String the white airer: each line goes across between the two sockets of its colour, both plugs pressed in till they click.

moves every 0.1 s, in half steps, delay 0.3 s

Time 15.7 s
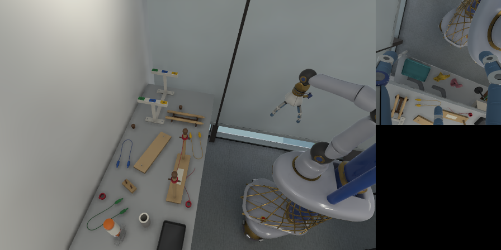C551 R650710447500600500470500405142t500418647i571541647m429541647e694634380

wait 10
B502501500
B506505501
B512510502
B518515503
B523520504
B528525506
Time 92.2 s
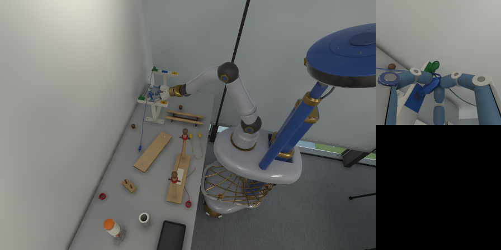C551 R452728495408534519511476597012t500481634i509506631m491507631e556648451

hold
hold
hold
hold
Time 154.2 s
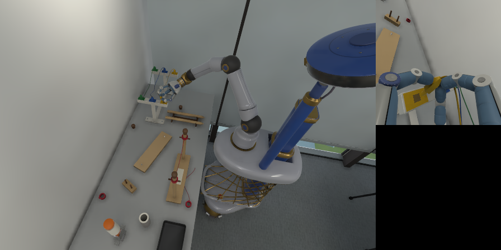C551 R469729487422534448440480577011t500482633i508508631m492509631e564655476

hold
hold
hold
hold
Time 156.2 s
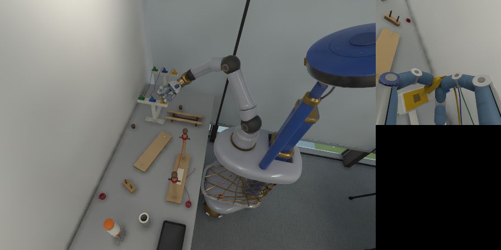C551 R469729487422534448440480577011t500482633i508508631m492509631e564655476

R501512502
R501510502
hold
R503502501
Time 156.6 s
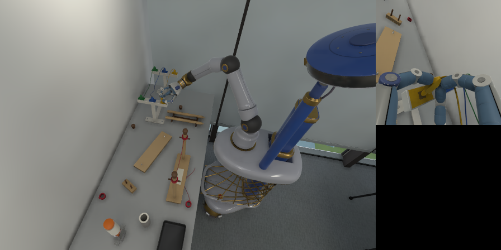C551 R470732488422535448440481578011t500482633i508508631m492509631e563656477

R507500505
R511500508
R511500508
R508502507i495493496m503493496
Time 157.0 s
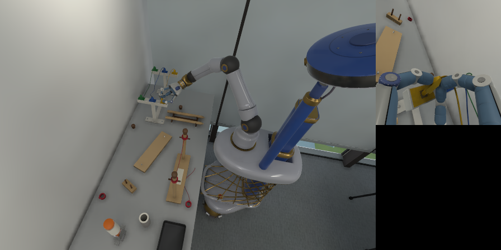C551 R471733488422535448440481578011t500483633i508508631m493509631e563657478

R504502503504500494500
R503500501508500489500
R500500500507498492500
R501500502503500496500
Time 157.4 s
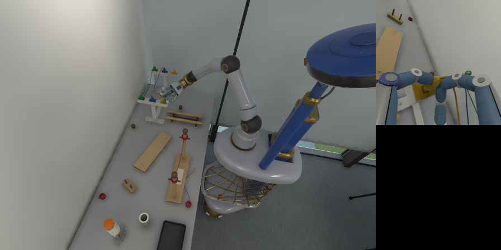C551 R473733489422535448440481578010t500482633i507508631m493509631e564657478

hold
hold
R501502502496500497500t500511493i493492494m506492493
R501504502493500495500t500517489i487488488m513488487
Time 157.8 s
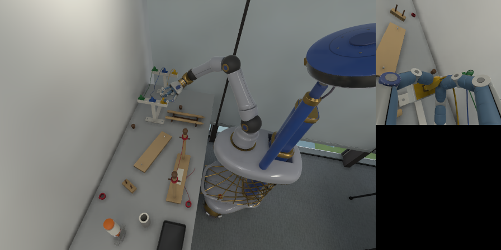C551 R473733489424541449439481577010t500482634i507508631m493509631e564655476

R502508504495500494500t500521485i482486481m518485480
R501512502496500497500i482485481
R499514503t500522485
R499514503i481485481
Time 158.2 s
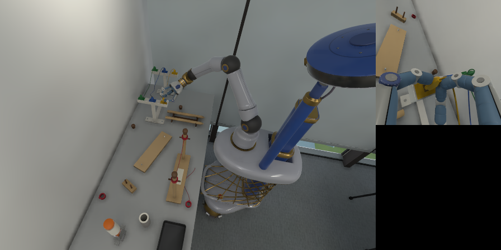C551 R473733489425541448439485577009t500483634i507508631m495508631e564656476

R499518503
R499520503
R499520503
R499516503
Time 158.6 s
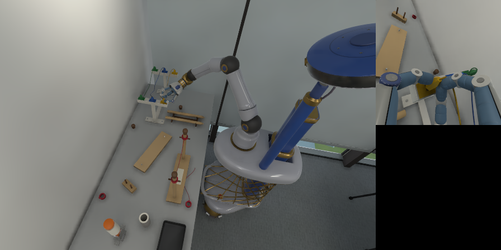C551 R473735489425540448438486578009t500483634i507508631m495509631e563657477

R499514503
hold
hold
hold
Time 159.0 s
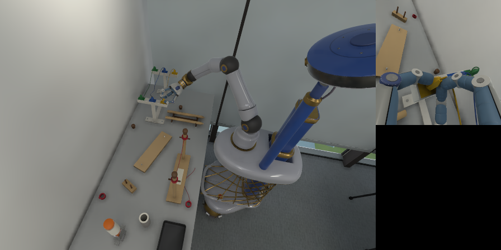C551 R473736489425540448438486578009t500483634i507509631m495509631e562658478

R499508503
R501504502
R501500502
R501498502
R501498502500500500500
R501498502
hold
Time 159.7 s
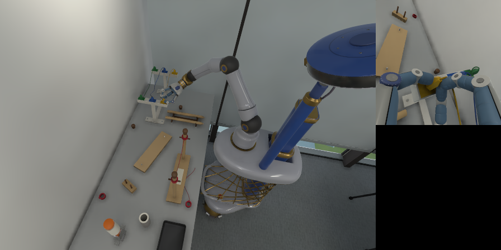C551 R473736489425541448438487578009t500483634i506509631m495509631e563657478

hold
Rt500519487i484487484m515487484
Rt500505499i499496499m501496499
Rt500487506i520508509m480508509
Rt500479507i528513510m472513510
Rt500477505i529513509m472512508
Rt500488502i516507503
Rt500497500i509503501m481507504
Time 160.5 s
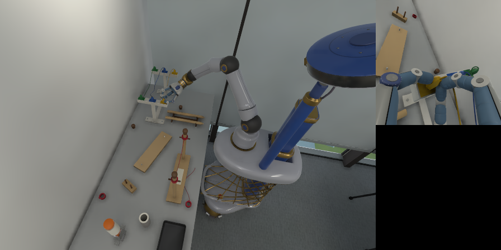C551 R473735490425541448438487578013t500481636i509509633m492509634e563657478

Ri507503502m483505504
Rt500501500i507503502m496500501
Rm502498500
Ri507503501
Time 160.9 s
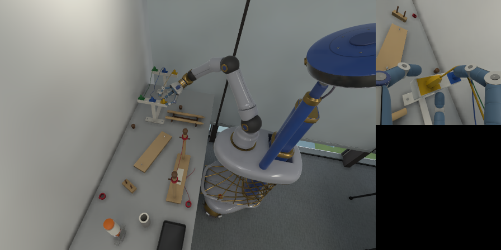C551 R473736490425541448439486578060t500461641i532519641m467520641e563657478

Rt500498501i508503502
hold
Ri508504502
R500494500i508504501
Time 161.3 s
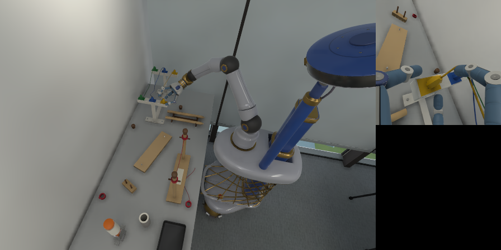C551 R473736490425541448438487578062t500462641i532519641m464521642e563657478

R503492501i509504501
R507488505
R512482510i509505502
R520476514
R529472519
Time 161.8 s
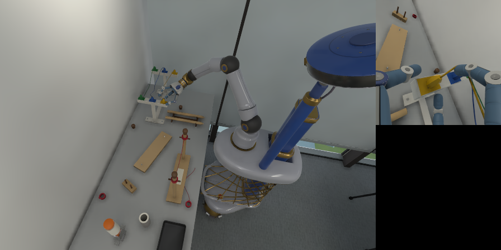C551 R474735490425541448438487578063t500460642i533519642m465520642e563657478

R547464524
R572456529i505503500
R587456529500498500500i497498499
R588458526i494497499
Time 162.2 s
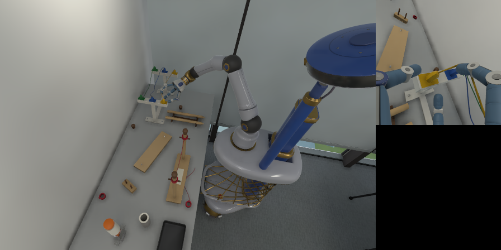C551 R478731493425541448439487578066t500460642i537521643m465520642e566654477

R575464521i494497499
R553474517
R529486510
R512494505
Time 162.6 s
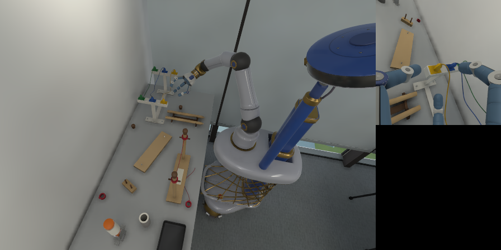C551 R495721499425541448438486578067t500460642i539522643m465520642e576648474

hold
hold
hold
hold
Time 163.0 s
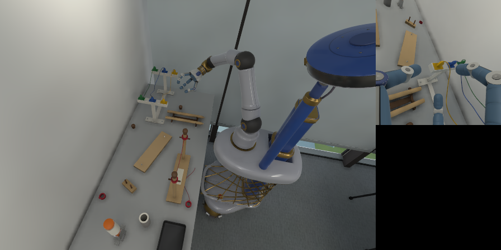C551 R503717501425541447438486577065t500460642i535520642m465520642e579647473

hold
hold
hold
hold
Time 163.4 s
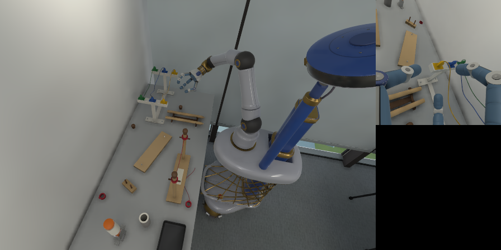C551 R503717501425541447438487577065t500460642i535520642m465520642e579647473

hold
hold
hold
hold
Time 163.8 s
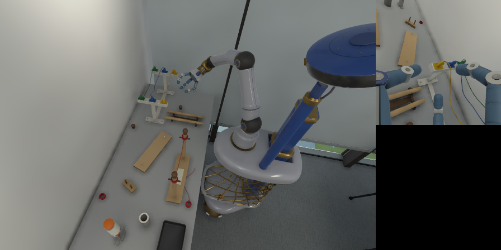C551 R503717501426541447438487577065t500460642i535520642m465520642e579647473

hold
hold
hold
hold
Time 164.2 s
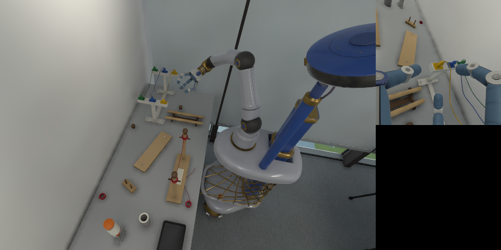C551 R503717501426541447438487577065t500460642i535520642m465520642e579647473

hold
hold
hold
hold
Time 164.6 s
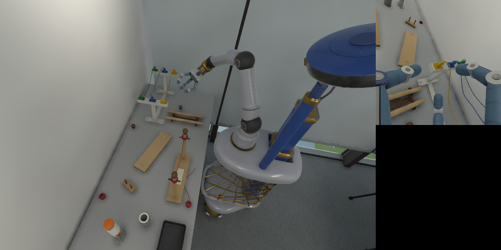C551 R503717501426541447438487577065t500460642i535520642m465520642e579647473

hold
hold
hold
hold
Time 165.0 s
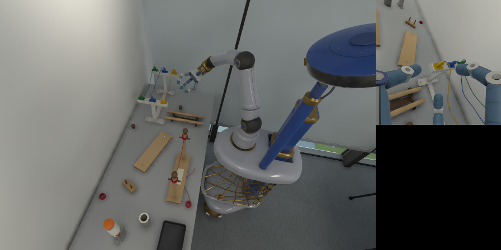C551 R503717501426541447438487577065t500460642i535520642m465520642e579647473

hold
hold
hold
hold
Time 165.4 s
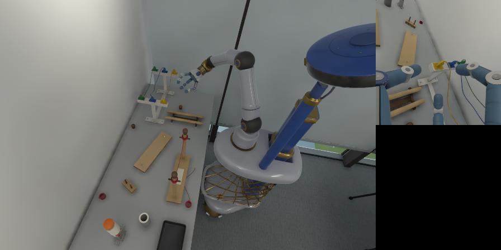C551 R503717501426541447438487577065t500460642i535520642m465520642e579647473

hold
hold
hold
hold
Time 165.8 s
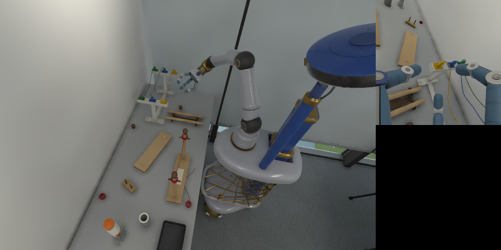C551 R503717501426541447438487577065t500460642i535520642m465520642e579647473

hold
hold
hold
hold
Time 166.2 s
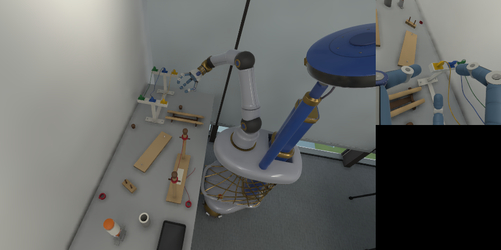C551 R503717501426541447438487577065t500460642i535520642m465520642e579647473

hold
hold
hold
hold
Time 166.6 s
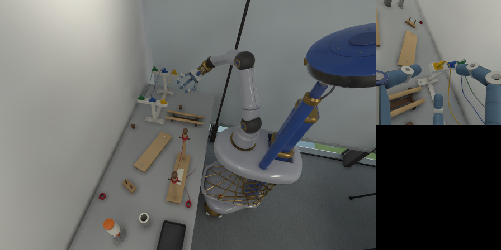C551 R503717501426541447438487577065t500460642i535520642m465520642e579647473

done
